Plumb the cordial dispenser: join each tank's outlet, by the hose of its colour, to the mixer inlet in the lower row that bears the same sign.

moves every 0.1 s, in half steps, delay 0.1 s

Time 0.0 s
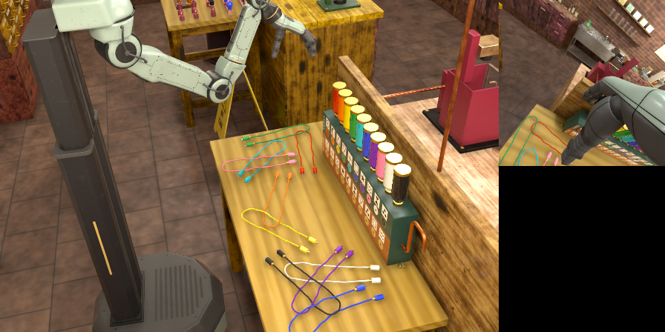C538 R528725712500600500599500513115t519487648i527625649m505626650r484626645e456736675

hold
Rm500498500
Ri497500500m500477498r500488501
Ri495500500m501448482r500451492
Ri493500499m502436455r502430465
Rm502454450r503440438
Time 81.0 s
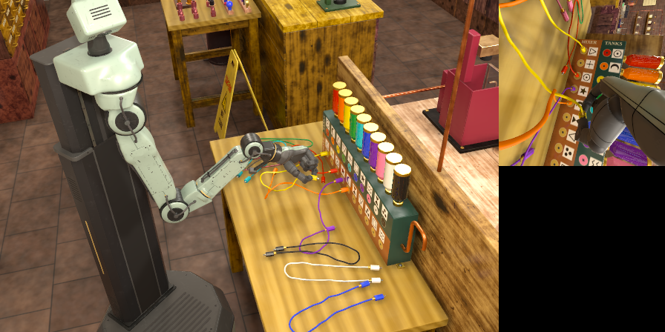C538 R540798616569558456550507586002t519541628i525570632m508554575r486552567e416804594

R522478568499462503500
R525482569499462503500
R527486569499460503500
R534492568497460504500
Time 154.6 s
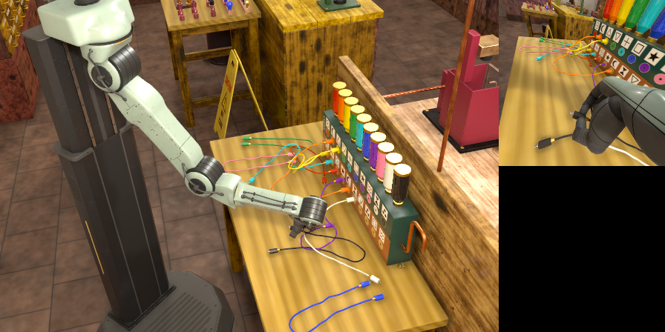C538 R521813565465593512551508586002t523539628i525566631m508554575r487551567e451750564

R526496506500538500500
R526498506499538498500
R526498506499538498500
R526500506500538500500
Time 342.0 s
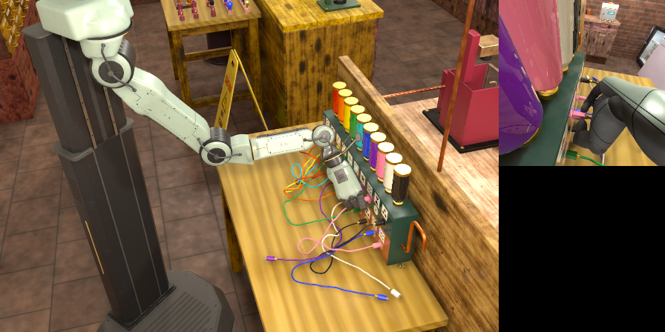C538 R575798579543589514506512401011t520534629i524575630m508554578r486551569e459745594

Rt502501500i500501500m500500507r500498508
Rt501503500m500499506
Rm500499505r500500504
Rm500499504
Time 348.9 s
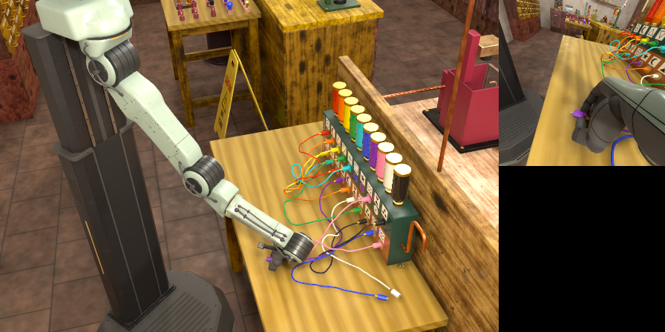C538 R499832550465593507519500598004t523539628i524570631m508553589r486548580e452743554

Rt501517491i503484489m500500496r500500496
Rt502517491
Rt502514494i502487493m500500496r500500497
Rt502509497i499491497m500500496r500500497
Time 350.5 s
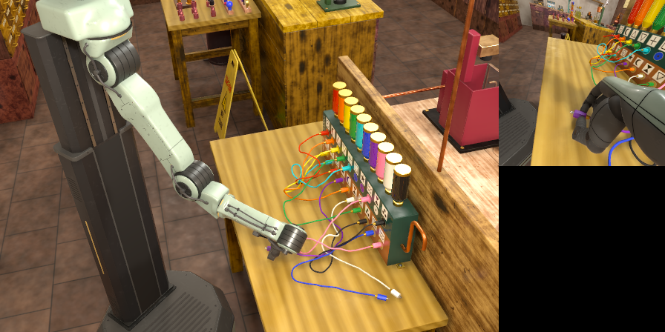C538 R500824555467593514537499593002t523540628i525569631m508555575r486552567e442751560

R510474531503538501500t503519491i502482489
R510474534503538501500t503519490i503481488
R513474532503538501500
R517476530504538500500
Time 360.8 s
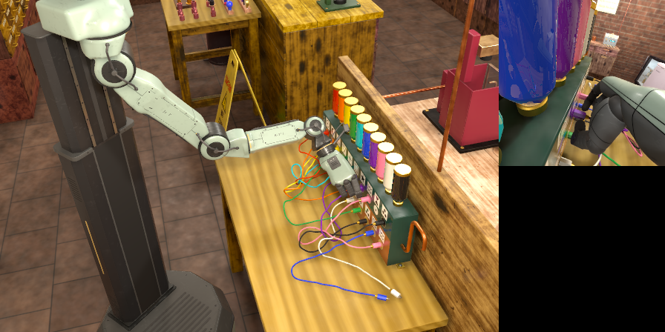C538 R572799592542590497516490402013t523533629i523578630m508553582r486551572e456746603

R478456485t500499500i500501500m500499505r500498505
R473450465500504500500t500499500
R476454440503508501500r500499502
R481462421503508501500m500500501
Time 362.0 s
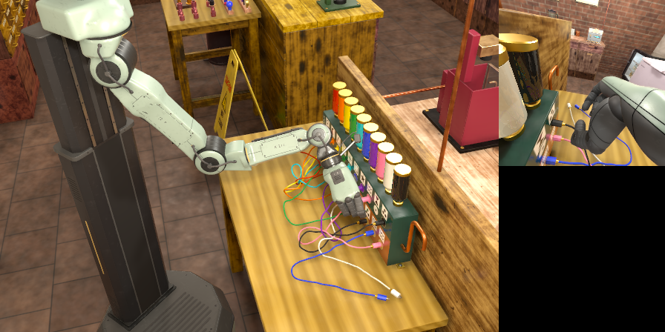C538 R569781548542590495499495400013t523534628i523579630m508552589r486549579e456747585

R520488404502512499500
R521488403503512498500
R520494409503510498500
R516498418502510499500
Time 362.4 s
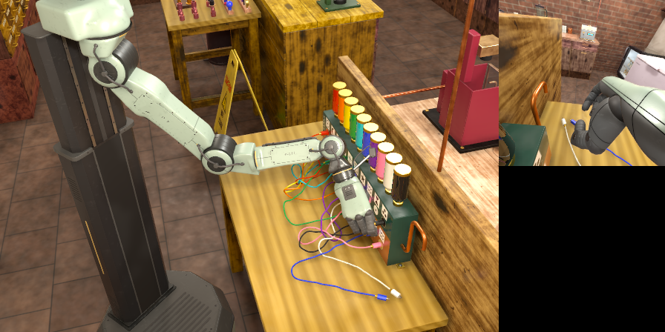C538 R574778526543590494491498400013t523534628i523579630m508552589r486549579e464739576

R511506439502510499500
R506516467502508499500
R503520489501506497500
R502512499
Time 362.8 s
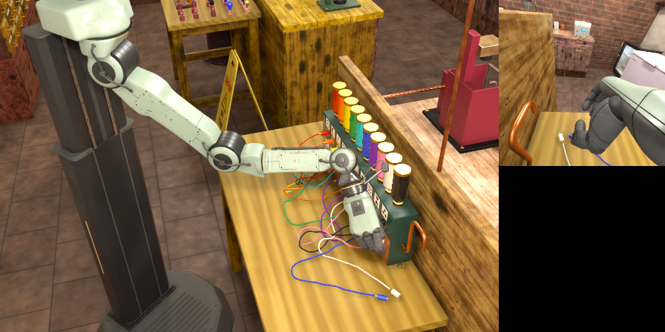C538 R577780512542590493484500401013t523534628i523579630m508552589r486549579e470732569

R498506501
R498502501
hold
hold
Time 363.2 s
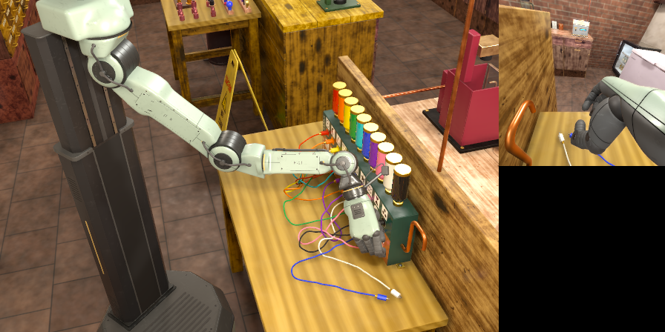C538 R577782512543590493483500401013t523534628i523579630m508552589r486549579e470732569

R500502500
R500510500e502508499
R500522500e502522499
R500534500e500534500
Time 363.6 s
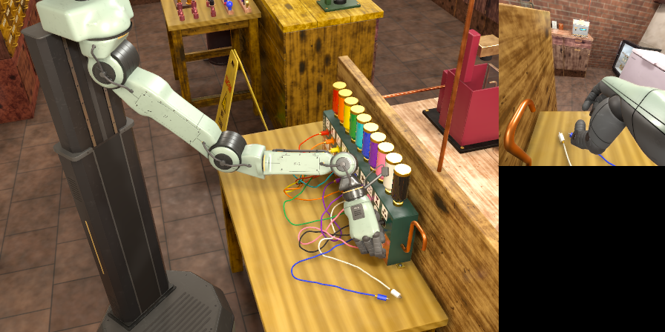C538 R577784512543590492483500401013t523534628i523579630m508552589r486549579e470733569

R500542500e500538500
R500548500e502538499
R500544500e502538499
R500538500e502538499
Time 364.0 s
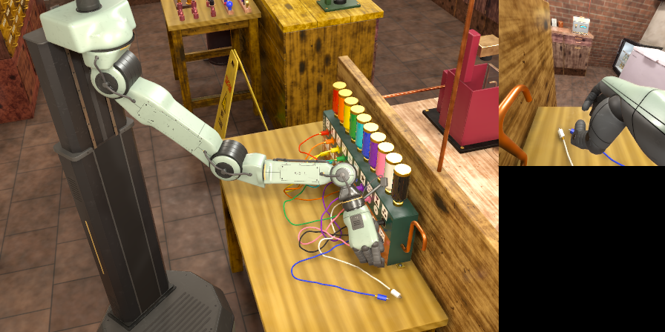C538 R577794512543590492483500401013t523534628i523579630m508553589r486549579e470740569

R500534500e500538500
R500538500e500538500
R500538500e500538500
R500538500e500538500
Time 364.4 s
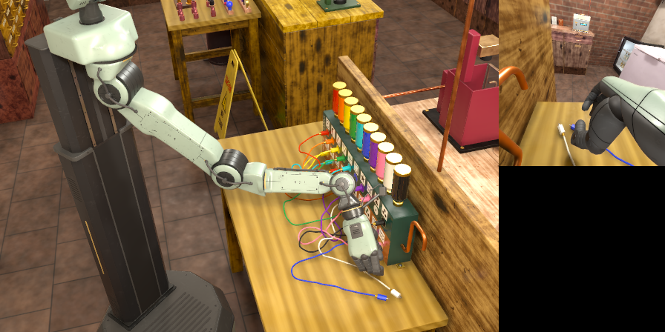C538 R577802512543590492483500401013t523534628i523579630m508553589r486549579e470749569

R498538501e500538500
R498536501e500536500
R500532500e502534499
R500532500e502536499
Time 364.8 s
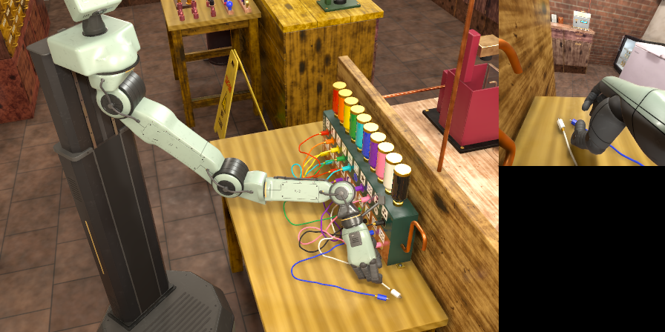C538 R577810512543590492483500401013t523534628i523579630m508552589r486549579e470757569

R500536500e502538499
R500538500e502538499
R500536500e502538499
R500534500e500538500
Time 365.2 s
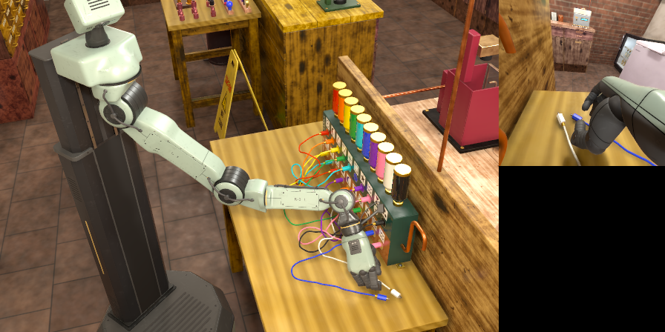C538 R577818512543590492483500401013t523534628i523579630m508552589r486549579e470765569

R500526500e500538500
R500516500e500526500
Re502510499
hold
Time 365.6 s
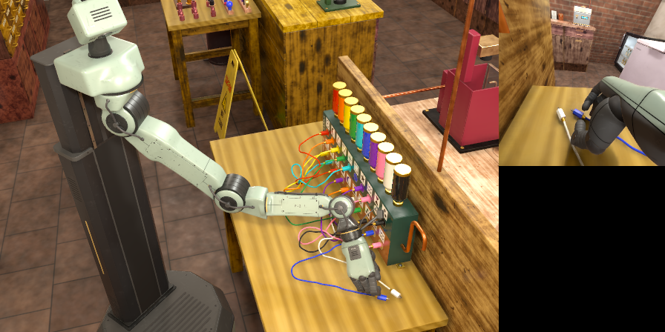C538 R577823512543590492483500401013t523534628i523579630m508552589r486549579e470773569

hold
hold
R503510485
R506518469501498502500
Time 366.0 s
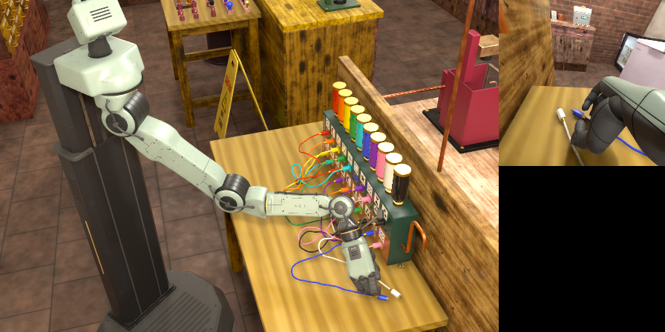C538 R577823512543590492483500401013t523534628i523579630m508552589r486549579e470773569

R505522472
R505522484
R501524493
R501520497
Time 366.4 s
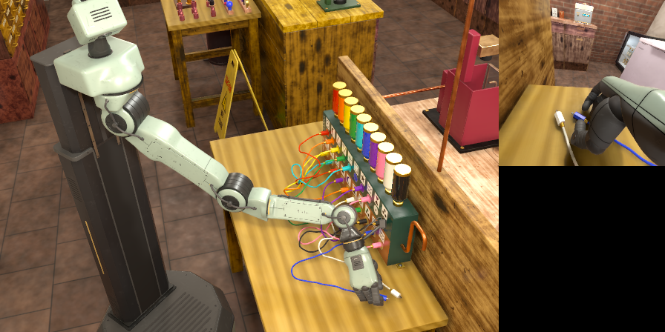C538 R578828507543590493484500401013t523534628i523579630m508553589r486549579e473769566

R500516500
R500510500
hold
R500502500
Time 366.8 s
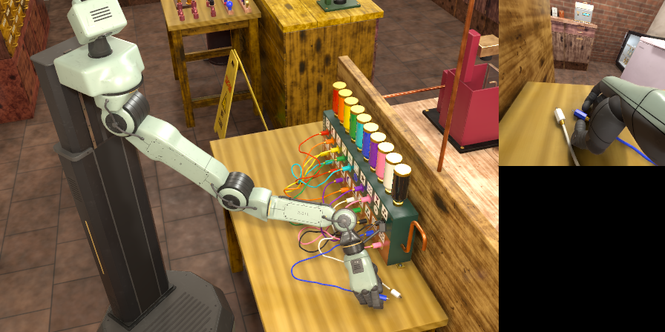C538 R578831507543590493484500401013t523534628i523579630m508553589r486549579e473768565

hold
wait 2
R498504501499500498500t500503500i500497500
R499508503t500505500i501495500
hold
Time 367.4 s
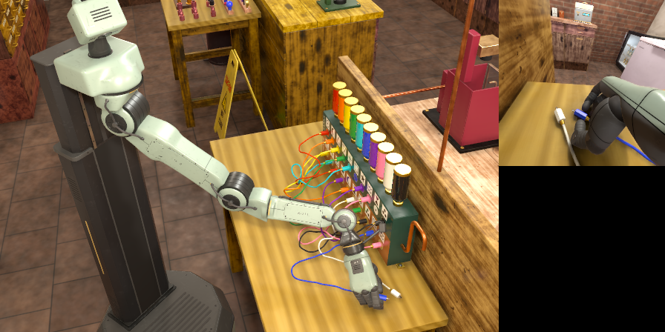C538 R578832507543590493484500401012t523534628i523579630m508552589r486549579e473769566

R500506500i500495500
Ri500495500
Ri500495500
Rt499502500i500500501
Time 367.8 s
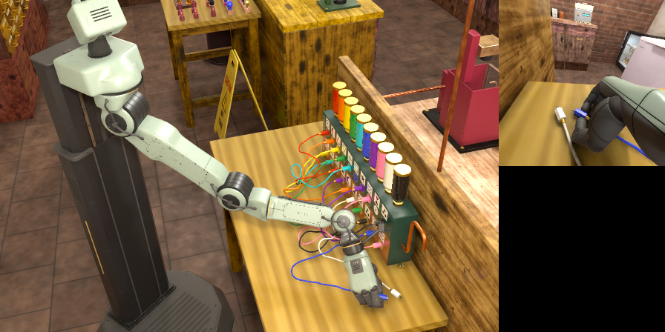C538 R578832507544590493484500401005t523538628i524573630m508552589r486549579e473769566

Rt500505498i501494497m500500499r500500499
Rt501513494i503487493m500500496r500500496
Rt502519490i504481488
Ri503483489m500500496r500500496
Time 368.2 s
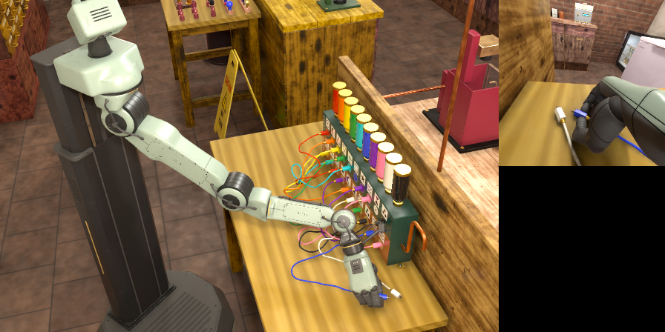C538 R578832507544590493484500401002t523540627i525570630m508553588r486549578e473769566

Rt502519491i503481489m500500496r500500497
Rm500500496r500500497
R499502498m500500496r500501497
R497500499m500500496r500501497
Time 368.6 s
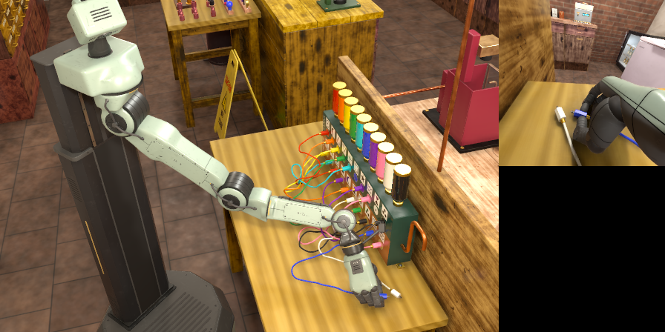C538 R578832507544590493484500401000t522541627i525569630m508553583r486549573e473769566

R495480503
R493456508t503517492i503483490m500500497r500501497
R490436515500498500500t503514494i502486492m500501497r500501497
R485428522500496500500t504516493i503484491
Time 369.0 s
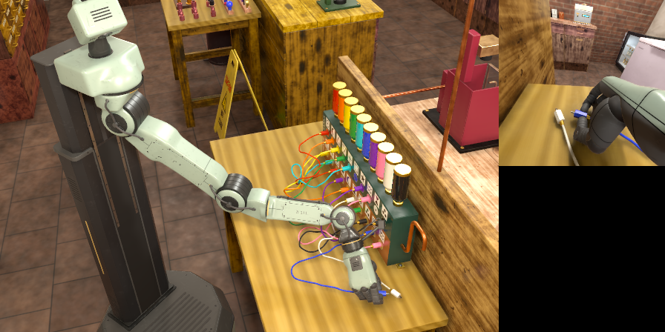C538 R578828508543590493484500401000t521541627i525569630m508553578r486550570e471771566

R480424534502494499500t504518491i504482489m500501498r500501498
R476424548503492501500t504519491r500501499
R474426560503490501500
R475432574503490501500
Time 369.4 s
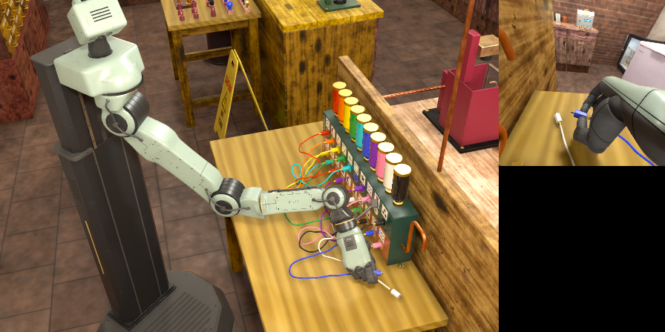C538 R573811515544590495488501401001t522541627i524569630m508554575r486551567e466778570

R475440587504490503500
R475450594505490502500
R478458600504490500500
R477466602504490503500
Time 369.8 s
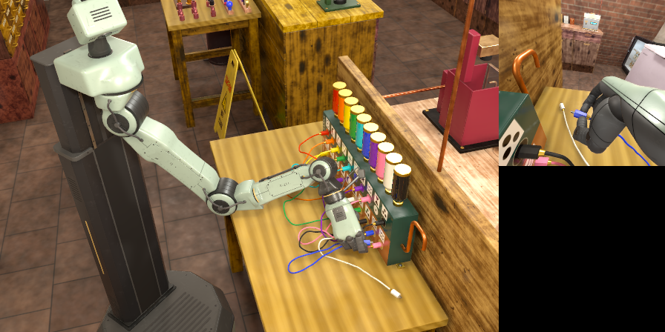C538 R567797534544590501495503400001t522541627i524569630m508554575r486551567e462783577

R481472605504490503500
R483480608505490502500
R484486610505490502500
R485490609503490501500
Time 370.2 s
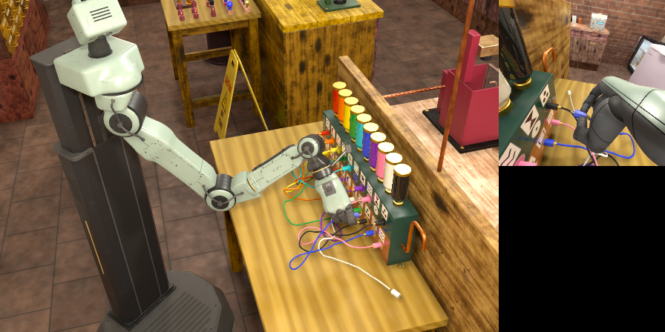C538 R562791557544590506503506400001t522541627i524569630m508554575r486551567e460785586

R487494608503490501500
R488496610504490503500
R493502610504490503500
R497508609505490502500t504517492i503483490
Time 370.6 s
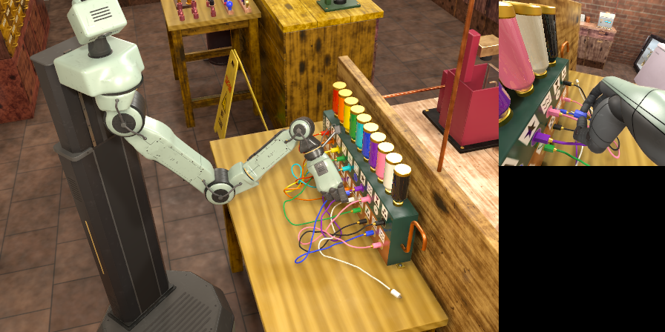C538 R559790581542590511510508401001t522541627i524569630m508554575r486551567e458787596

R506520597505490502500t504516493i503484491
R518532577504490503500t504514494i502485492
R522536552503490501500i500484490
R524532526504492500500t505517492i501483489
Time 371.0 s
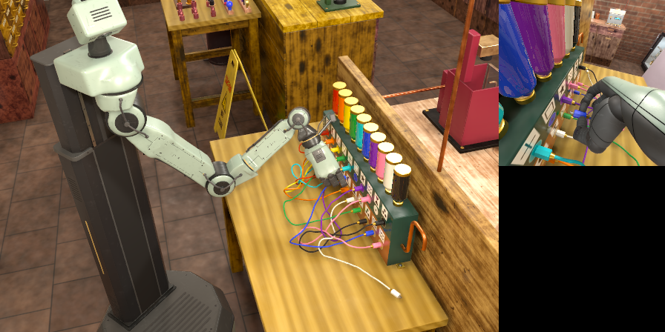C538 R560794602540590516517510402001t522541627i527569630m508554575r486551567e457786604

R518522511t505519491i502481488
R508510502502498499500
R503502501t504517492i503483490
Rt504513495i503487493m500501499r500501499
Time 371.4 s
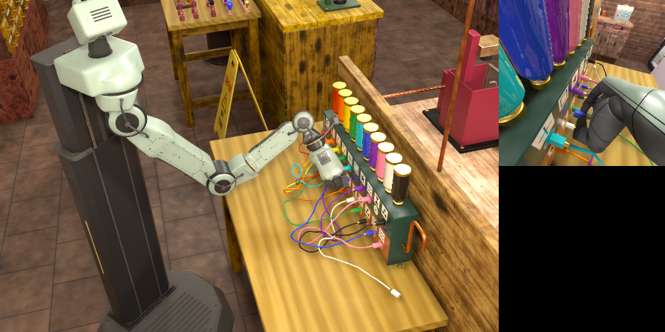C538 R564799606540590519520512403001t523541627i524569630m508554575r486551567e457785605

R500500500t503509497i501490495
Rt503507498i499491495
hold
Rt503508497i501492495m500499501r500500501
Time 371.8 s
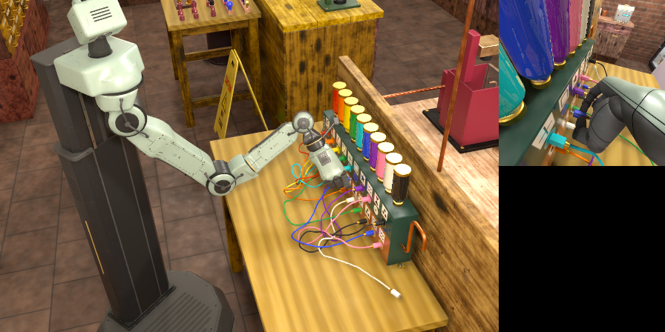C538 R564799606540590520521512403003t524540628i525569630m508555574r486552566e457786605

hold
hold
R504496500498508505500
R508494502498514508500
